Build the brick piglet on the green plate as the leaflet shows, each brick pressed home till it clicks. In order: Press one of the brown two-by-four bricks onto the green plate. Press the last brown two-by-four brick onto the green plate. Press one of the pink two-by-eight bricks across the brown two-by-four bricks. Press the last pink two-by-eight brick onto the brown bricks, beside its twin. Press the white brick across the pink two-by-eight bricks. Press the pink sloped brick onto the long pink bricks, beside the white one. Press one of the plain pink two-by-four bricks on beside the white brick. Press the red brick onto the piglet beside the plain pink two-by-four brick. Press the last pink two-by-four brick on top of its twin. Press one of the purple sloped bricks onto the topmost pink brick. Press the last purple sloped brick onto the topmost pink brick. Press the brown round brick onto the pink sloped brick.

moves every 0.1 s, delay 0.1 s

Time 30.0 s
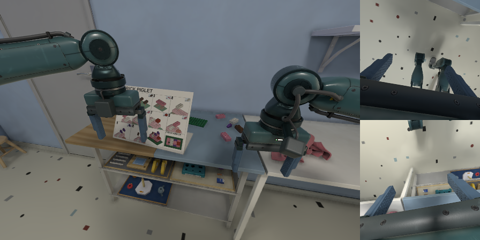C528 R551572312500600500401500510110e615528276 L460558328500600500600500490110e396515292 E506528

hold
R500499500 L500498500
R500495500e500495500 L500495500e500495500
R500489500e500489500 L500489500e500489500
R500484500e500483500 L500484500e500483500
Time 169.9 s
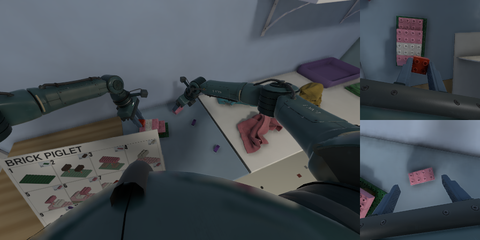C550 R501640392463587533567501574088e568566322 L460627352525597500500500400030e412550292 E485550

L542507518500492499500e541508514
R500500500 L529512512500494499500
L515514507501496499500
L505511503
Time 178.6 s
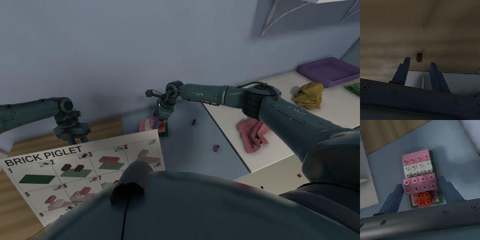C550 R469634358451587494488500599073e558568323 L390642323501594466600500503040e391551277 E485550

R500492500
R501485500499501500500
R503483500497506498500
R506486501494511496500
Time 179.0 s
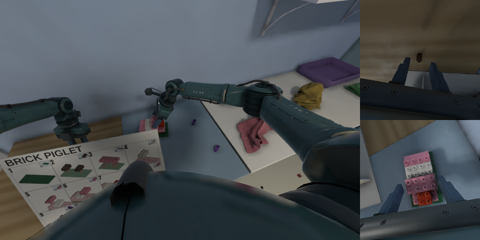C550 R469630358451587494490501599073e559565324 L390642323501594466600500503040e391551277 E485550

R510491502493514495500
R513493503492515495468
R515496503492516495500
R516498504493517495500
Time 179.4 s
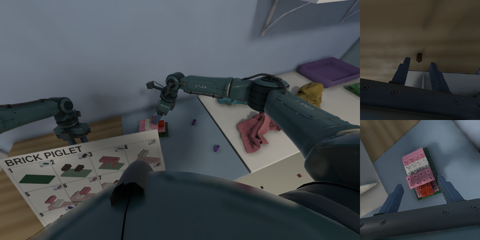C550 R474626359456590495511511599064e562562325 L390642323501594466600500503040e391551277 E485550

R516500504493516495500e508492501
R517501504493516495500
R517502503493516495500
R516502503494516495500
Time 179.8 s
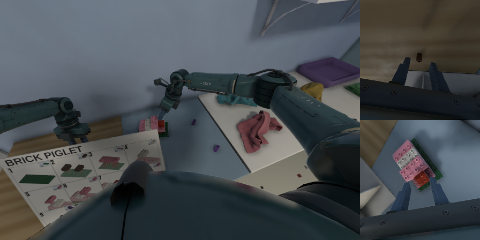C550 R481626361462592495536520591041e565559325 L390642323501594466600500503040e391551277 E485550

R517502504494517495500
R517503504495517495500
R516503503495517495500
R516503503495517495500
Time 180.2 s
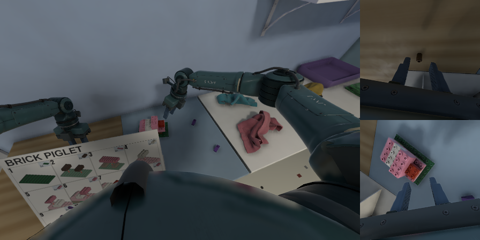C550 R488627362468595497559523577041e568558325 L390642323501594466600500503040e391551277 E485550

R516503504495517495500
R516504504495517495500
R516504503496517495500
R517504503496517495500
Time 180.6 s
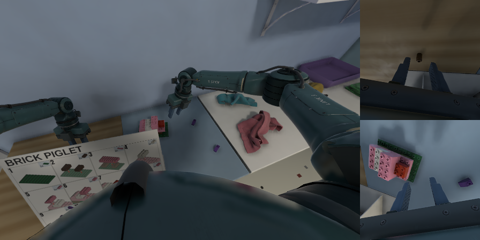C550 R495629364474596497579523557041e570557325 L390642323501594466600500503040e391551277 E485550

R517503503496517495500
R516504504497517495500
R515504504497517495500
R516505504497518495500
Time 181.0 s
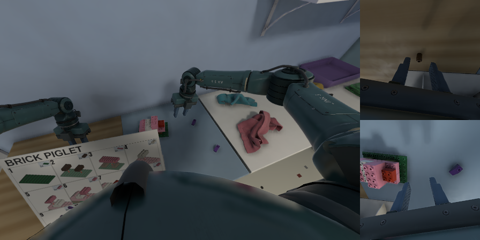C550 R502630365480598498592519534041e572556324 L390642323501594466600500503040e391551277 E485550

R516505503497518496500
R516505503498518496500
R516505503498517495500
R515505503498517495500
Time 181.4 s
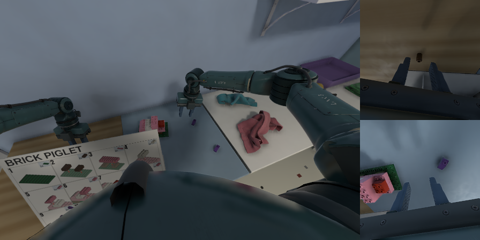C550 R509632366486599499599514508041e574556324 L390642323501594466600500503040e391551277 E485550

R515506504499518495500
R515507503499518496500
R515508503499518496500
R514509503499518496500
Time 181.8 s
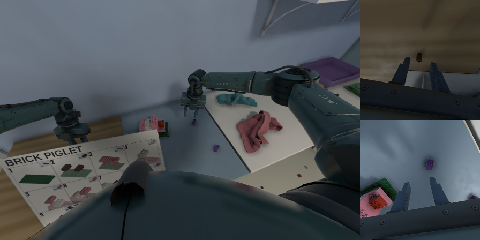C550 R516635368493600499598507481041e575557324 L390642323501594466600500503040e391551277 E485550

R511511502500517496500
R508512502500515496500
R505511501500511497500
R502508500500507498500
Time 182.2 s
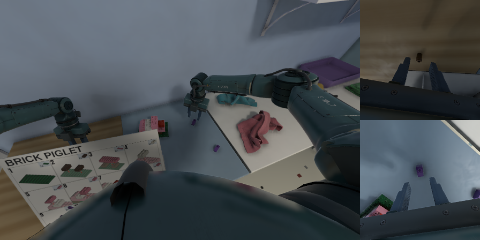C550 R520640369499600500591501458041e574558323 L390642323501594466600500503040e391551277 E485550

R500505500
hold
R500500500500500500500
hold
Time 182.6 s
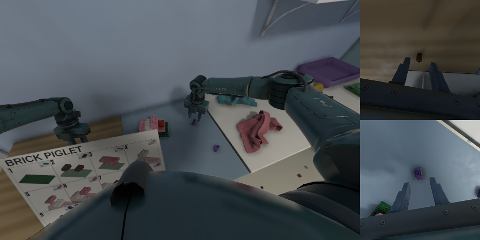C550 R520641369500600500589500454041e573559323 L390642323501594466600500503040e391551277 E485550

hold
R500502502
R501505504
R501511506
R502515506
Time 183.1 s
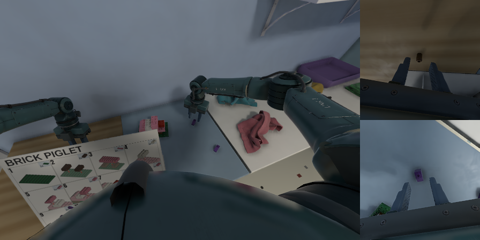C550 R521644370500600500589500454041e572560323 L390642323501594466600500503040e391551277 E485550

R501517504
R500515502
R500511500
R500507500
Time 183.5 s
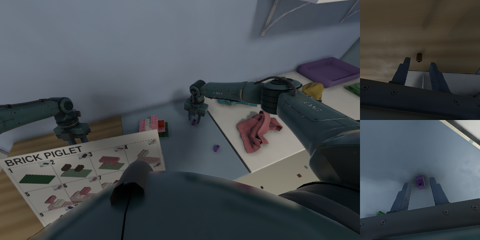C550 R521650371500600500589500454041e569564323 L390642323501594466600500503040e391551277 E485550

R500503500
hold
R501500500500500500460
hold
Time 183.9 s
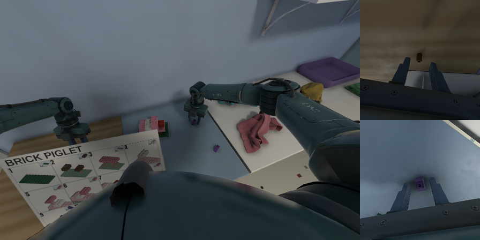C550 R521651371500600500589500454040e569564323 L390642323501594466600500503040e391551277 E485550

hold
hold
hold
hold
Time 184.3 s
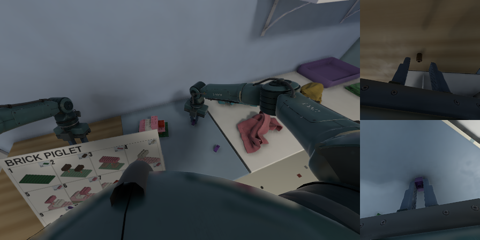C550 R521651371500600500589500454015e569564323 L390642323501594466600500503040e391551277 E485550

R499499500
R499494500500499500500
R499489499500496500500
R497485499500490500500
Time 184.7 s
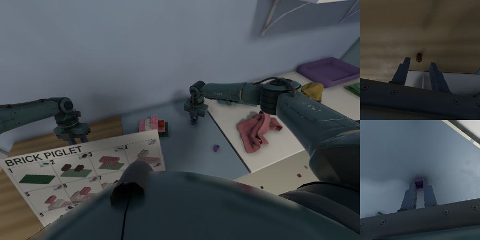C550 R521648371500600500590500456015e570563323 L390642323501594466600500503040e391551277 E485550

R493485498500485500500e501489503
R489485496500483500500
R487487495500482500500
R485488494500481500500
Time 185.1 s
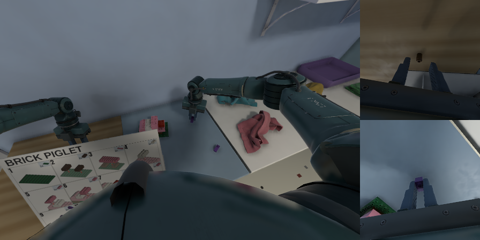C550 R517642370500600500598500479015e569559324 L390642323501594466600500503040e391551277 E485550

R485489495500481500500
R484490494500481500500
R483490494500481500500
R483491494500481500500
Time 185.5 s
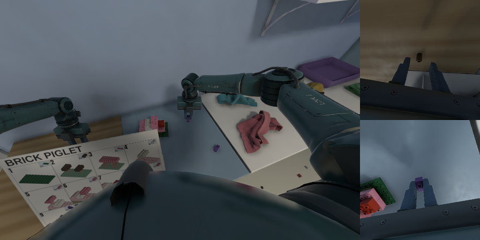C550 R510637367500600500600500508015e567557325 L390642323501594466600500503040e391551277 E485550

R484492494500481500500
R483492494500481500500
R483492494500482500500
R483492494500482500500
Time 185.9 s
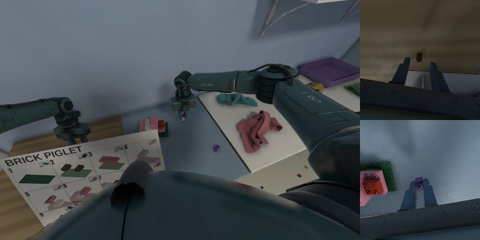C550 R503634365500600500594500535015e562555326 L390642323501594466600500503040e391551277 E485550

R483492494500481500500
R482493494500481500500
R482493493500482500500
R483493493500482500500
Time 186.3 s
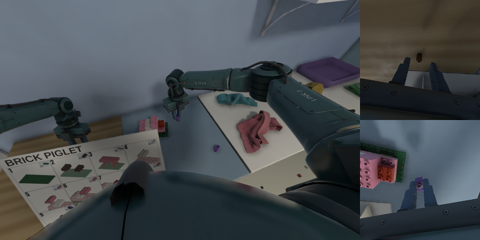C550 R495631362500600500580500560015e558554327 L390642323501594466600500503040e391551277 E485550

R483493494500481500500
R482493494500481500500
R482493494500482500500
R483494494500482500500
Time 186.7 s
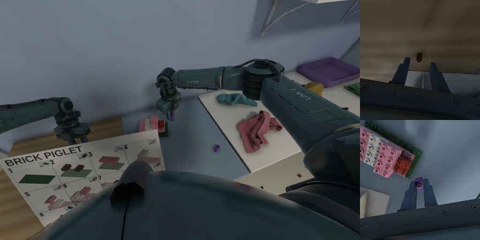C550 R487628359500600500560500580015e552553327 L390642323501594466600500503040e391551277 E485550

R483494494500481500500
R482494493500481500500
R482494494500482500500
R482495494500481500500
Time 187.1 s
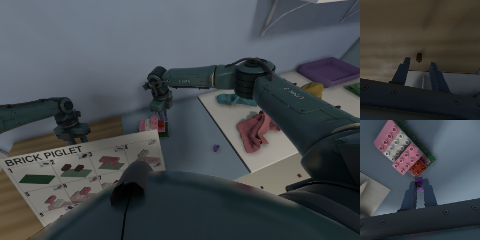C550 R480625357500600500536500593015e546552327 L390642323501594466600500503040e391551277 E485550

R482496494501481500500
R482497493501482500500
R482498493500482500500
R483502494500482500500
